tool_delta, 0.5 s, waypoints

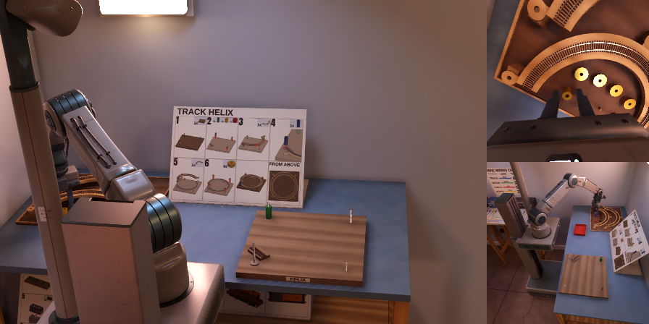R -591 1002 1812, 1 100 0, 90 -1 44, 32. Base. Camera 1039, -2 44 90, 100 5 0

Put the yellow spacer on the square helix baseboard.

R499499511500500500468 B500500500
